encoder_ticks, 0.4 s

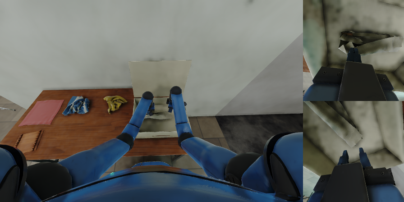R joints -3 21 87 0 -108 -66, 559 -187 137, 0 0 -100, 94 -35 0, 36. L joints -25 26 76 0 -101 24, 543 3 111, 0 0 -100, -1 -100 0, 2. Torso joints 756. Base. Camera 104 -3 874, 60 -2 -80, -4 -100 0
2010,2291,3037,2051,814,1295,36,1767,2339,2907,2049,898,2323,2,756,0,0,2048

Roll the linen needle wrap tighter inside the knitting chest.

2010,2291,3037,2051,814,1295,36,1757,2302,2953,2049,890,2284,1,756,0,0,2048
